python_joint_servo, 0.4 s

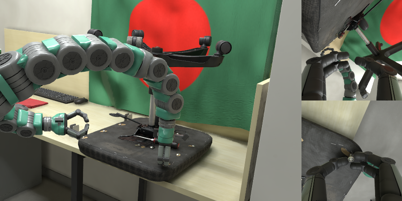R joints 17 19 11 12 -13 24 132, 650 -581 73, 0 0 -100, -96 -27 0, 6, tips 0 -15 130, 12 12 132, -12 3 127. L joints -9 17 -29 29 5 -30 -101, 681 -235 152, 58 -82 1, 58 42 70, 11, tips 0 15 130, 12 -13 131, -12 -14 131. Camera -406 -931 591, 90 36 -25, 39 -92 7
right.servo_j([0.289, 0.335, 0.196, 0.213, -0.222, 0.418, 2.308])
right.gripper.move(0.006)
right.move_thumb(0.000, -0.015, 0.130)
right.move_index(0.012, 0.012, 0.132)
right.move_middle(-0.012, 0.003, 0.127)
left.servo_j([-0.160, 0.292, -0.513, 0.513, 0.093, -0.530, -1.760])
left.gripper.move(0.011)
left.move_thumb(0.000, 0.015, 0.130)
left.move_index(0.012, -0.013, 0.131)
left.move_middle(-0.012, -0.014, 0.131)

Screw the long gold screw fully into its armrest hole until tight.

right.servo_j([0.329, 0.332, 0.174, 0.221, -0.200, 0.411, 1.345])
right.gripper.move(0.016)
right.move_thumb(0.000, -0.017, 0.130)
right.move_index(0.012, 0.017, 0.131)
right.move_middle(-0.012, 0.014, 0.130)
left.move_index(0.012, -0.014, 0.131)
